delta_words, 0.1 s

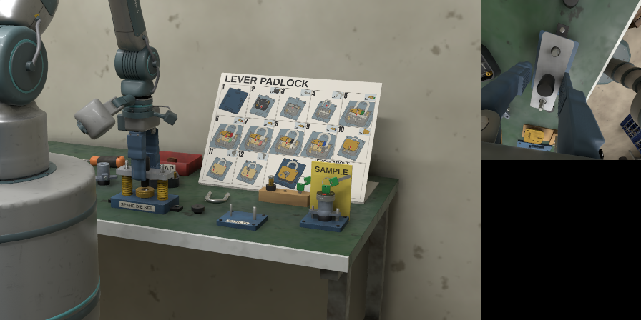R -218 438 1581, 0 100 0, -36 0 -93, 49. Base. Camera 518, 0 25 97, 100 -1 0

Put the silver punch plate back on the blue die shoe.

R right 5 up 22 near 4 tipaway 0
